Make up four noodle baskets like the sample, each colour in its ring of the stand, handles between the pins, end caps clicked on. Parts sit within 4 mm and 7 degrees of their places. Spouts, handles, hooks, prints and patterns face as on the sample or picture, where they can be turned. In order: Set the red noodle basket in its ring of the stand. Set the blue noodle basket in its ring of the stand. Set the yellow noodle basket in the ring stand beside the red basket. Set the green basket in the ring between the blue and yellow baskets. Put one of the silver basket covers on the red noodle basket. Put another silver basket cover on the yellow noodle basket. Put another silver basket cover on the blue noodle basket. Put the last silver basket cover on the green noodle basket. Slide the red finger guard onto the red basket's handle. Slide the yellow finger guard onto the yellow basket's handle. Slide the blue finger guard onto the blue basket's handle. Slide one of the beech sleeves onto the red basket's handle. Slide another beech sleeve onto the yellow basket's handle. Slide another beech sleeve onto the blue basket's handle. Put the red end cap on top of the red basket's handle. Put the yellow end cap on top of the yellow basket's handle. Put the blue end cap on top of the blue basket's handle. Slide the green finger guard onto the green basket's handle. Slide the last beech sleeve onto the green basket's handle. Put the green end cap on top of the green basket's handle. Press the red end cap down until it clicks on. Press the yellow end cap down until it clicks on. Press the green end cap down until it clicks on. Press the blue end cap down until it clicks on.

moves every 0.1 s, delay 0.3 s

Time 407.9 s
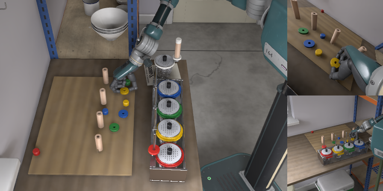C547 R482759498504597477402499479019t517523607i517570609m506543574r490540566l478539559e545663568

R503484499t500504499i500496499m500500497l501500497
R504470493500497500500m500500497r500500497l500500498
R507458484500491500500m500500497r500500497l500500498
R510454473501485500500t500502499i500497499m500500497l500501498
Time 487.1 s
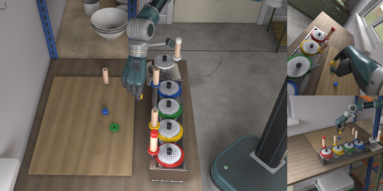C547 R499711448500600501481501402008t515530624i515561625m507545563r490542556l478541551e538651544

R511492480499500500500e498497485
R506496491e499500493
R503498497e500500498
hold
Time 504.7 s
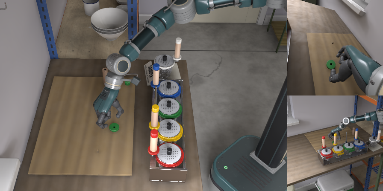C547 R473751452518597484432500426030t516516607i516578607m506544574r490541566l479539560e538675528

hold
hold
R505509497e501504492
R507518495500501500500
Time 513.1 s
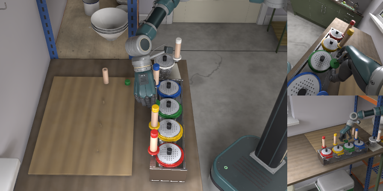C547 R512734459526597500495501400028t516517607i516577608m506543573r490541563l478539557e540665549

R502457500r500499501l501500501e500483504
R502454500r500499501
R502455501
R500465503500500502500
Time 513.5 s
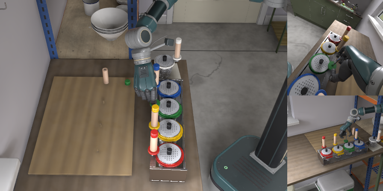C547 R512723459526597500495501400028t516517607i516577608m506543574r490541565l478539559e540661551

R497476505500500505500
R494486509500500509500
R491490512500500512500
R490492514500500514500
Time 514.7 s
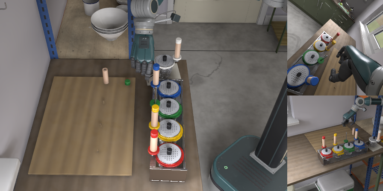C547 R504703467500600500495500400028t516517607i516577608m506543574r490540566l479539560e544653561

Rt501499501i500501502
Rt502495508i499507509
Rt501487515i498518515
Rt498478515i499522513
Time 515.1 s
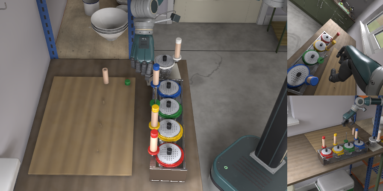C547 R504703467500600500495500400028t516517607i516577608m506543574r490540566l479539560e544653561

Rt499479508i501516506
Rt501486501i502509500
Rt499493499i501504499
hold
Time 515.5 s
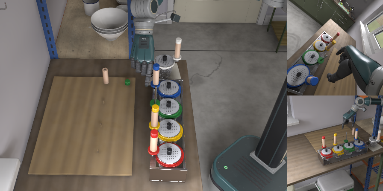C547 R504703467500600500495500400059t516498624i514600625m506543574r490540566l479539560e544653561

hold
R498503505500506500500t499510501i499495501
R492506510500513500500t500514502i500489502
R486510517500521500500t500514501i500489501
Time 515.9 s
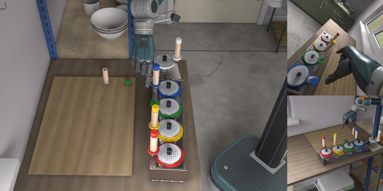C547 R504703467500600500495500400072t515488623i515606624m506543574r490540566l479539560e544653561

R482512521500526501500i500488500e509499515
R481515523500529500500i500489500
R480515523500530500500t500503498i500488500
R480515523500531500500t500508500i500488500
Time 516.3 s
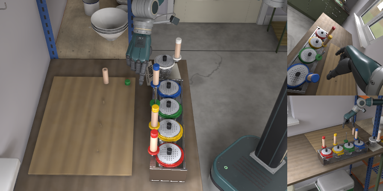C547 R499707473500600501470501405048t515504626i515592625m506543574r490540566l479539560e547654566

R479515523500531501500t500512500i500488500
R480515523500530501500t500511500i500495500
R480515524500530500500t500510500i500496500
R480514524500531500500t500499500i500496500
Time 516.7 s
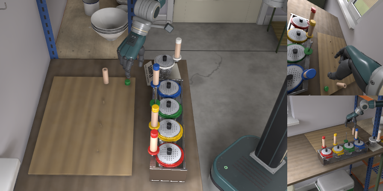C547 R490713483500600500434500425033t515511625i515576625m506543574r490540566l479539560e550654570

R479514524500531500500t500502500i500491499m500500498r500500498l500501498
R479515523500531500500t500503500i500499500m500500501r500500501l500501500
R480515523501530500500i500498499m500500501r500500501e494501491
R480515523501530500500t500503500i500503500l500500501e492500488
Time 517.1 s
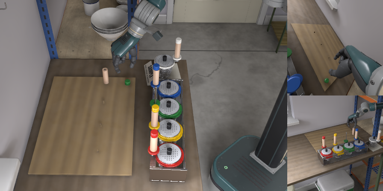C547 R481719493500600500409500459024t515517625i515570625m506543573r490540565l479539559e550656571

R480514523500530501500
R479514523500531501500
R480514523500530500500
R482513521500527500500
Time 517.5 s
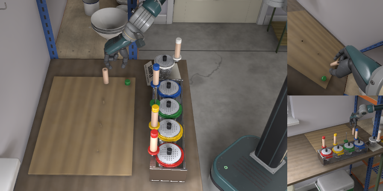C547 R473725502500600500400500499020t515521625i515571625m506543574r490540566l479539559e547656567

R485511518501523500500
R490507512501516500500
R495504507500510500500
hold
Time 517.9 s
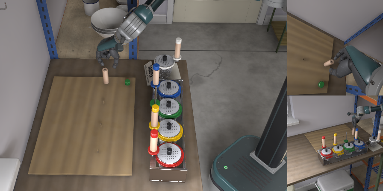C547 R465731511500600500407500536020t515522625i515571625m506543574r490540566l479539560e544659561

hold
hold
hold
hold
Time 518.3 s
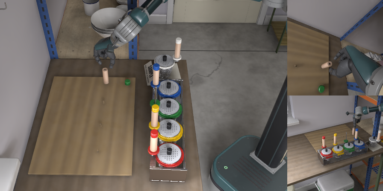C547 R463732513500600499411501545020t515522625i515571625m506543574r490540566l479539560e543659559

R500507498501501501500
R499515496
R500522496501501501500e494507486
R501521498e495504488
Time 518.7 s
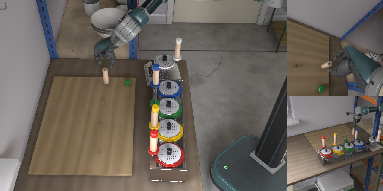C547 R463733513500600500411500545020t515522625i515571625m506543574r490540566l479539560e543660558

R501516499e498505493
R502510500500500500500
hold
R502500500
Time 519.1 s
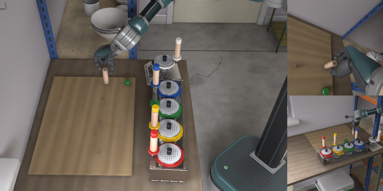C547 R462741512499600501411499546020t515522625i515571625m506543574r490540566l479539560e542661554

hold
hold
hold
Rt500506500i500496500
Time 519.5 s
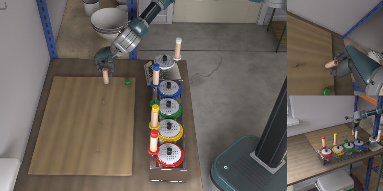C547 R462743512499600501411499546020t515522625i515571625m506543574r490540566l479539560e541662554

Rt500512500i500490501
Rt500512500i500489501
Rt500503499i500498499
Rt501506498i501494497m500500499r500500498l500500499
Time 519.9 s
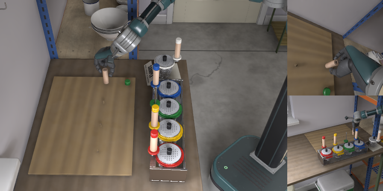C547 R462743512499600501411499546013t515527625i515567626m506543574r490540566l479539560e541662554

Rt501511496i502490496m500500497r500500497l500500497
Rt501512497i501489497l501500497
Rm500500497r500500497
Rm500500497r500500497l501501498
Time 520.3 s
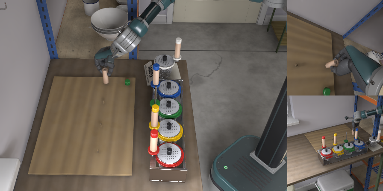C547 R462743512499600501411499546007t515531624i516563625m506543573r490540564l479539558e541662554

Rm500500497l500500498
Rm500500497r500500497l500500498
R501497500t500510497m500500497l500500498
R501488500m500500497r500500497l500501498
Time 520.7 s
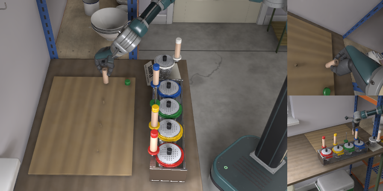C547 R462743512499600501411499546006t516532624i515563625m506544569r491540561l479540555e541662554

R503477499
R508465494500497500500m500500497r499501498l500501498
R515458487500494500500
R525459476500490500500
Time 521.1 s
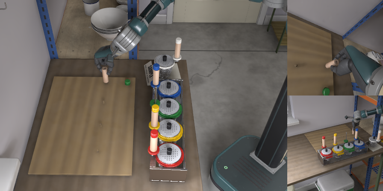C547 R462739512499600501411499546006t515532624i515563625m507544566r491540558l479541553e542661555

R533465468500487500500m500501499r500502499l500501499e503488509
R538470463500485500500e504490506
R539471462500484500500e502490503
R540471462500484499500
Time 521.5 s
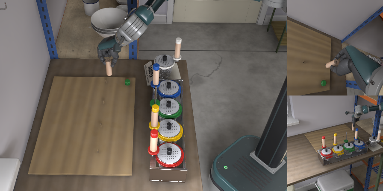C547 R469725505499600501407499537006t515532624i515563625m507544563r490541557l478541551e543658559

R539470463500484499500
R539471462500484500500
R539472462500484500500
R540471462500484499500
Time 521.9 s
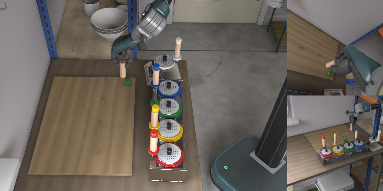C547 R486712488499600501401499513007t515532624i515563625m507545563r490542556l478542551e544653561

R539471463500484499500e496487489
R536474466500485499500
R531477471500487500500
R522484479500491500500
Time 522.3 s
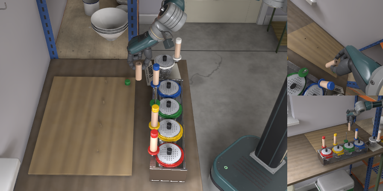C547 R499702474500600501400500494007t515532624i515563625m507545563r490542556l478542551e543651558

R513490488499495500500
R506496495
hold
hold
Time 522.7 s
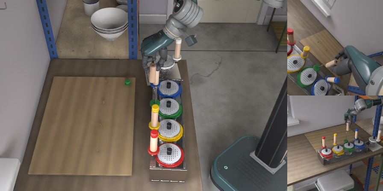C547 R509694463499600501402500478007t515532624i515563625m507545563r490542556l478542551e541647552

hold
hold
R505502494
R508504489500500499500
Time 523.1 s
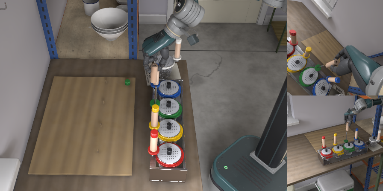C547 R510694463500600500403500477007t515532624i515563625m507545563r490542556l478542551e541646552

R507506489
R504507494
R503507498
R502506500
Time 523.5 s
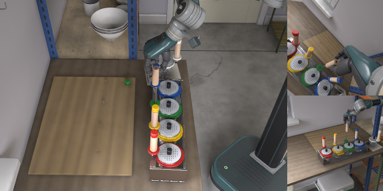C547 R512695459501600500403501477007t515532624i515563625m507545563r490542556l478542551e540647549

R502503500
hold
hold
hold
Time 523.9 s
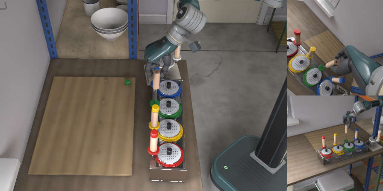C547 R512698459501600500403501477007t515532624i515563625m507545563r490542556l478542551e540647549

hold
R502508500
R502518500
R502528500
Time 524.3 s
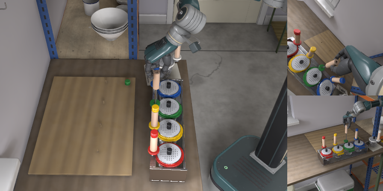C547 R512698459501600500403501477007t515532624i515563625m507545563r490542556l478542551e540648549

R501530500e499510499
R501530500e499508499
R502527500e499508498
R502521500e500506500
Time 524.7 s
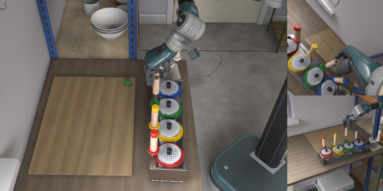C547 R512707459501600500403501477007t515532624i515563625m507545563r490542556l478542551e539651548

R502512500e500504501
R501504500
hold
hold
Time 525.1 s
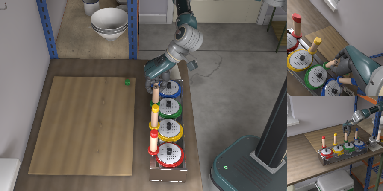C547 R512716459501600500403501477007t515532624i515563625m507545563r490542556l478542551e539653548

hold
R502500499t500505499i501495499
R502501499t499500500i500499500
R502501500t500499500i500501500
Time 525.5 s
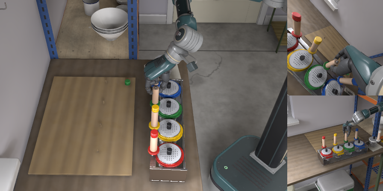C547 R512717459501600500403501477007t515532624i515563625m507545563r490542556l478542551e539653548

Rt500499500i500501500
Rt500498500i500502500
R502497500t500497500i500503500
R502487500t500492500i500507500m500499504r500500503l500498503
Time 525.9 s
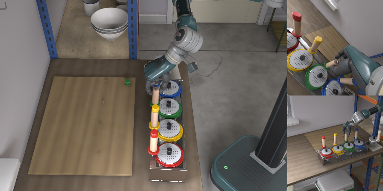C547 R512717459501600500403501477010t515530624i515565625m507545563r490542556l478542551e539654547

R501476500i500505500m500498507r500499504l500499503
R500469501m500498507r500497504l501498506
R497470504500502500500m500500506r500499505l500499503
R486480514500506500500m500501504r500499505l500500503
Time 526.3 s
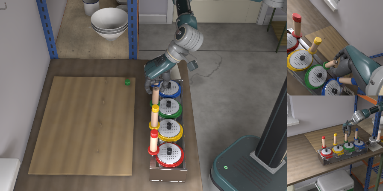C547 R512713459501600500403501477018t515524624i515571625m507543567r490542559l478541553e539652548

R475491525500511501500m500501503r500500504l500500502
R470504536500514500500e507501520
R472513542500516500500r500500501l501500501
R476519546500516500500r500500501l501500501
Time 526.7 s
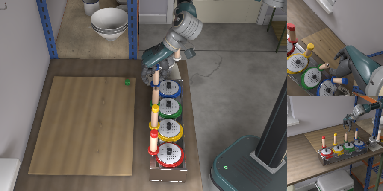C547 R506704464500600499401500485020t515522624i515572625m507543573r490540565l478540557e541650552

R480523548501516501500
R483526548501516501500
R486528546500516500500l500499501
R487530545500515500500
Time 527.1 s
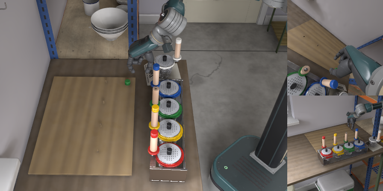C547 R496711483500600499400500507020t515522624i515572625m507543574r490540566l479540559e544653561

R487533543500514500500e508505515
R487539538501513500500
R488542531500511501500
R492544520500507500500
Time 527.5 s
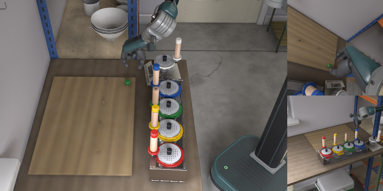C547 R490724501500600500404501527020t515522624i515572625m507543574r490540566l479539560e548656569

R496540512500504500500
R499529504
R501517501
R502507499
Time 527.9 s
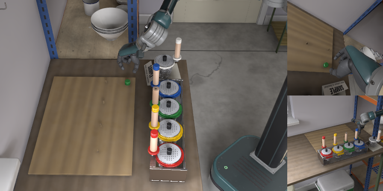C547 R486741511501600500407501538020t515522624i515572625m507543574r490540566l479539560e548660568

hold
hold
hold
hold
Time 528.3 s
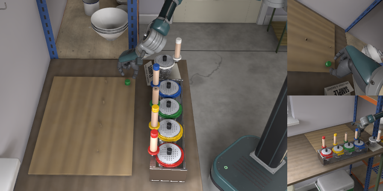C547 R486746511500600500408500538020t515522624i515572625m507543574r490540566l479539560e548661567

hold
R500509497501501501500
R499518494
R499521494501501501500
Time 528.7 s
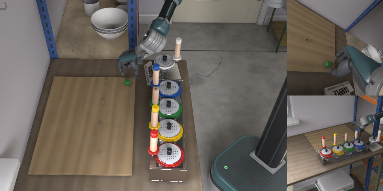C547 R486746511500600500408500538020t515522624i515572625m507543574r490540566l479539560e548661567

R500515497e495503490
hold
R501501500
hold
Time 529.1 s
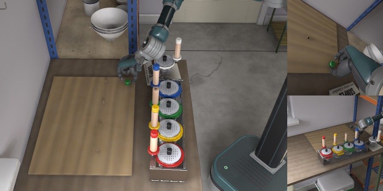C547 R485752509499600501408499539020t515522624i515572625m507543574r490540566l479539560e546664563

hold
hold
hold
R502499500t501503500i500497500
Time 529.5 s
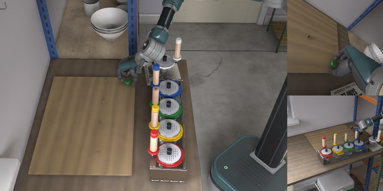C547 R485754510499600501408499539020t515522624i515572625m507543574r490540566l479539560e545663562

Rt500509500i500491500
Rt500512500i500488500
Rt500501500i500497500
Rt501506498i501493498m500500499r500500499l500500499
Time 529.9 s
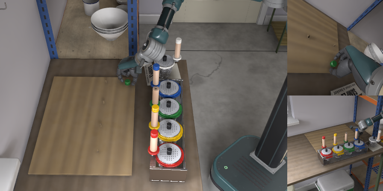C547 R485754509499600501408499539015t515525624i515568626m507543574r490540566l479539560e545663562

Rt501513496i502487496m500500497r500500497l501500497
R501497500t502517495i503484495
R501488500m500500497r500500497l501501497
R502477499t502517495i502484495m500500497r500500497l501501497
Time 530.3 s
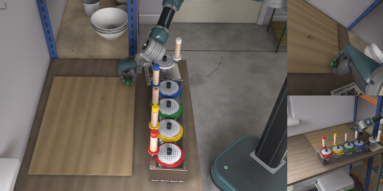C547 R485754509499600501408499539009t515530624i515563625m507543573r490540566l479539559e545663562

R504463495500498500500m500500497r500500497
R507455490500496500500m500500497r500500497l500500498
R510451482500492500500m500500497r500500497l500500498
R513455475500489500500
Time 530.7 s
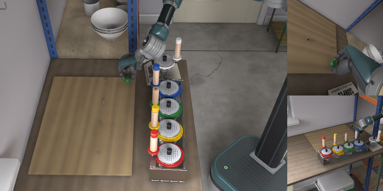C547 R485746509499600501408499539007t515531624i515562625m507544569r490540561l479540555e546661564

R514459468500487500500i503484494m500500497r500501498l500501498e498488499
R515462464500485500500
R516465460500484499500
R517468459500483499500t503517495m500501499r499501499l500501499
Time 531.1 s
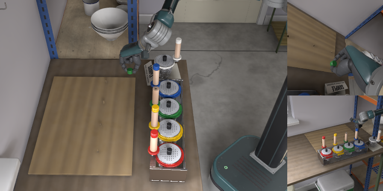C547 R489728500499600501403499526007t515531624i515562625m507544565r491540558l479540552e547657566

R519469458500483500500
R521471459500482500500
R524474460500482500500r500502499
R527478461499482500500e494491484
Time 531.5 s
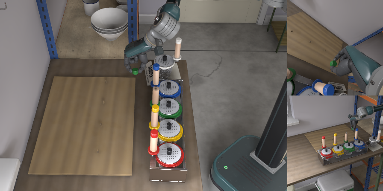C547 R495715483500600501400500503008t515531624i516562625m507545563r490541557l478541551e545654561

R528484467499484500500e496490489
R526489475500487500500e497493492
R520495485500491499500
R513497491500495499500
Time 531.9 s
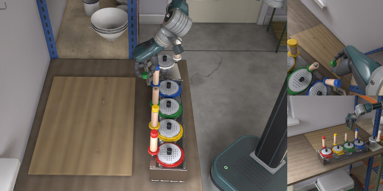C547 R505706467499600500402499479008t515531624i516562625m507545563r490543556l478542551e542650555

R506499496
R503499499500499500500
hold
hold
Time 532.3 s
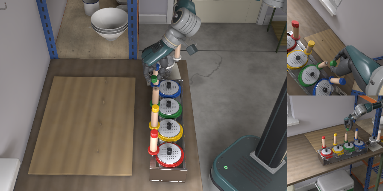C547 R510704463500600500404500471008t515531624i516562625m507545563r490543556l478542551e541649553

hold
R504502493500500501500
R506505488
R506508488
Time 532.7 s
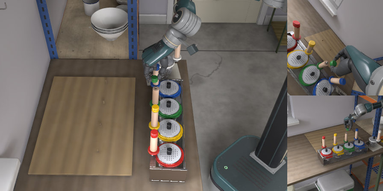C547 R510704463500600500405500470008t515531624i516562625m507545563r490543556l478542551e541649554

R503509494
R502508498
R502505500
R502503500
